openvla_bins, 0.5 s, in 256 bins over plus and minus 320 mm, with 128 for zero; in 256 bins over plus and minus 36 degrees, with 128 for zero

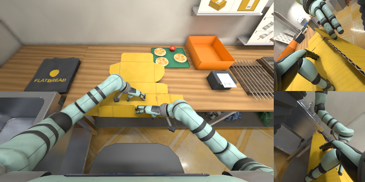R 43 131 594, -32 45 83, -90 -42 -12, 81, tips 13 -10 103, 18 89 104, 1 93 104. L -5 55 683, 4 56 83, -100 8 -1, 81, tips 13 11 103, 18 -89 104, 4 -90 105. Base. Head 0 52. Camera 1426, 0 -57 -82

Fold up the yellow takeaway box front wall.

150 154 131 148 71 164 255 128 128 128 128 128 128 128 127 128 128 128 128 128 129 128 231 128 130 128 128 128 128 128 128 128 128 128 128 128 128
